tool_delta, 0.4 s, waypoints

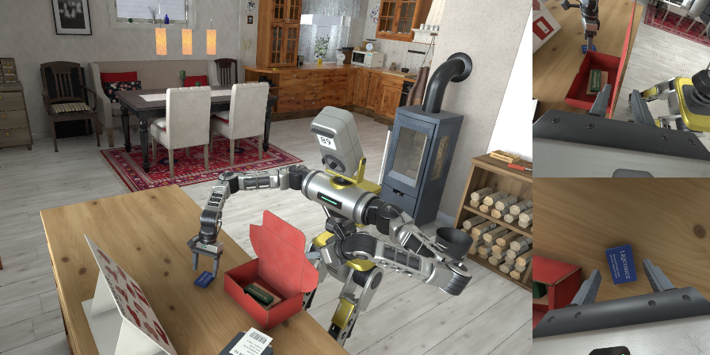R -175 913 1181, -6 99 -16, -92 0 39, 74. L 200 708 1032, -53 57 62, 76 0 65, 36. Base. Camera 1795, 2 40 92, 100 -6 0

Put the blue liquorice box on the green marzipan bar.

R494500534500500500500 L500499499 B500500500
